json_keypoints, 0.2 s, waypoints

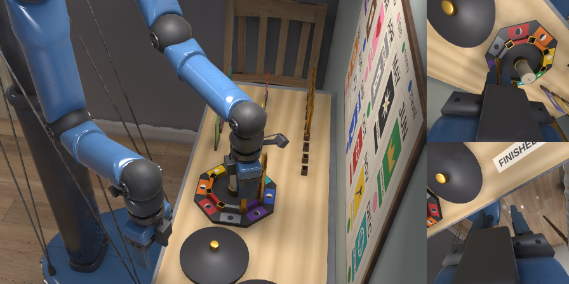R 310 -411 115, 0 0 -100, -34 -94 0, 54. L 474 -205 106, 0 0 -100, -38 92 0, 10. Base. Camera 544 -963 989, -13 71 -69, 98 18 0
{"right": {"points": [310.0, -410.7, 235.0, 322.6, -375.7, 115.0, 297.6, -445.6, 115.0]}, "left": {"points": [473.7, -205.1, 225.8, 467.8, -190.9, 105.8, 479.4, -218.9, 105.8]}, "base": [0.0, 0.0, 0.000]}

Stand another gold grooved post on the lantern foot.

{"right": {"points": [309.2, -410.3, 235.4, 321.9, -375.4, 115.5, 296.9, -445.3, 115.4]}, "left": {"points": [473.9, -205.2, 222.7, 464.6, -182.7, 102.7, 483.0, -227.4, 102.6]}, "base": [0.1, 0.1, 0.000]}
